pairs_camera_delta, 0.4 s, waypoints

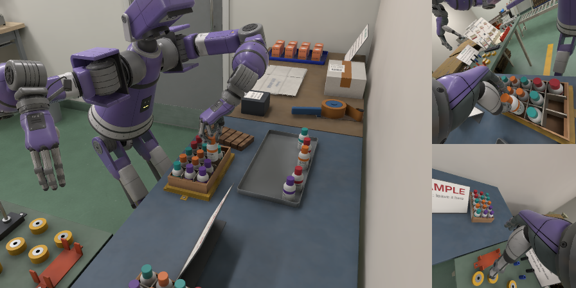R -370 57 800, 2 85 53, 40 48 -78, 96, tips 15 -12 123, 21 106 124, 4 106 125, -13 107 122. L -13 -20 1132, 2 85 53, 92 -23 33, 17, tips 15 -30 125, 24 -63 125, 6 -61 125, -10 -43 56. Base. Camera 741, -2 -85 -53

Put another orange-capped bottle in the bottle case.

R: position x=+0 y=+0 z=+0 | L: position x=+1 y=+3 z=+3 rotation rx=-0.7 ry=-0.2 rz=+0.3 grip=-15 thumb thumb_x=+0 thumb_y=-11 thumb_z=-3 index index_x=-1 index_y=+5 index_z=-2 middle middle_x=+0 middle_y=+5 middle_z=-2 ring ring_x=+0 ring_y=+0 ring_z=-1 | base forward=+0 left=+0 turn_left=+0.0
